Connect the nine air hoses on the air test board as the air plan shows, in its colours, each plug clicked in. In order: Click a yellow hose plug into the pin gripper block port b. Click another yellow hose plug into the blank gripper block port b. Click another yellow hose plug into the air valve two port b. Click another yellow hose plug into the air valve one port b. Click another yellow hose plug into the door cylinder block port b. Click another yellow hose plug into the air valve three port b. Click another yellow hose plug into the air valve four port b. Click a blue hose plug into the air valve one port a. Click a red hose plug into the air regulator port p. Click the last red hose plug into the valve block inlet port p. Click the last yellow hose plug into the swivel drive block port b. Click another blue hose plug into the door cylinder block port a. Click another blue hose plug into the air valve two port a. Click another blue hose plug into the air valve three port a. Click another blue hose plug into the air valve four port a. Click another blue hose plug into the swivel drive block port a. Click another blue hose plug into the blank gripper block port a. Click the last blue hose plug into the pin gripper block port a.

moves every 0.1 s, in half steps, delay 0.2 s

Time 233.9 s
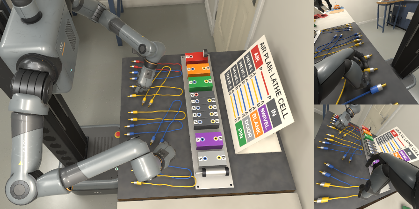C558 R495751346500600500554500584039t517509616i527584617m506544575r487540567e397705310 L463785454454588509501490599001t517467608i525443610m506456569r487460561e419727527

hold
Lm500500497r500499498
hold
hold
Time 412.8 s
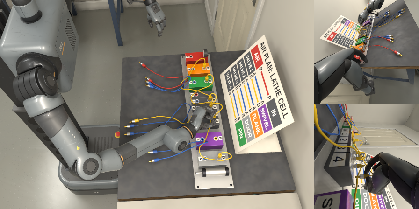C558 R549763398588545518506453588000t511534608i524553611m506545563r486543556e432721331 L489755521500600500440500580039t517492616i527416617m506456575r487460566e407654556

R484500499
R496498500
R512494502
R524490501
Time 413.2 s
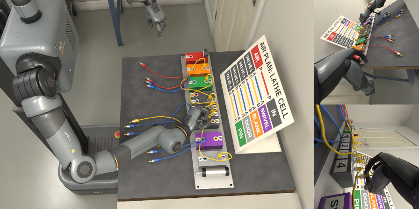C558 R546763397588545518506453588000t511534608i524553610m506545563r486543556e428722330 L489755521500600500440500580039t517492616i527416617m506456575r487460566e407654556

R528488501
R526488501
R518490501
R510494500
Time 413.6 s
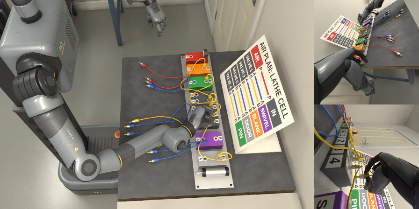C558 R551760398588545518506453588000t511534608i524553610m506545563r486543556e433720331 L489755521500600500440500580039t517492616i527416617m506456575r487460566e407654556

hold
Rt505513493i499488492
hold
hold
